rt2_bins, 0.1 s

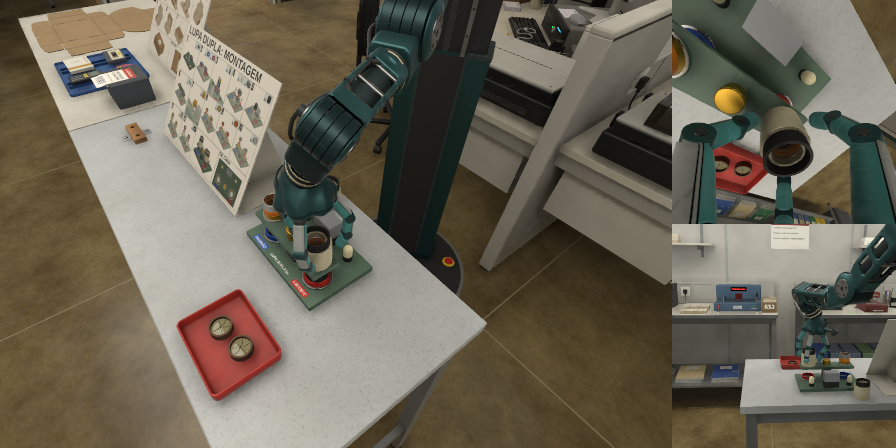R 569 -92 101, 6 16 -99, 37 91 17, 67, tips 0 -42 152, 36 21 152, -35 20 153. Base. Camera 939 77 588, -65 -23 -73, -35 94 1

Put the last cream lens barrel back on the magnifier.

0 128 128 135 128 128 143 140 128 128 128 128 128 128 128 128 128 128 128 128
